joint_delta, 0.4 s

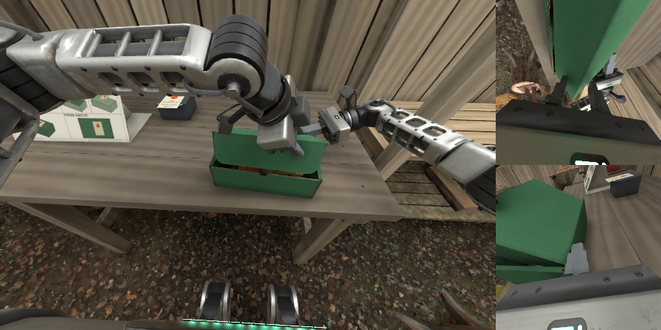R joints 65 40 -70 60 -35 77 -93, 528 -134 897, -10 95 -31, 99 10 0, 0. L joints 97 21 -85 117 -105 63 -1, 387 -88 987, 32 -54 -78, 90 -9 42, 39. Torso joints 339. Base. Head 3 48. Camera 118 3 1210, 66 3 -75, 4 -100 0

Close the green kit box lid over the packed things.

R500500499501501502499501 L512481552377680547392509 B500500500
